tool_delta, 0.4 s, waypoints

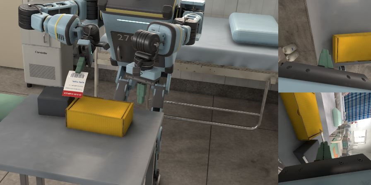R -203 601 1405, -14 43 -89, -7 -91 -42, 0. L 39 617 1220, -2 100 -4, -86 0 51, 0. Base. Camera 762, 2 44 90, 100 -5 0

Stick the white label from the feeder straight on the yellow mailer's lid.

R588515545492493503499 L539559513496527552500 B500500500
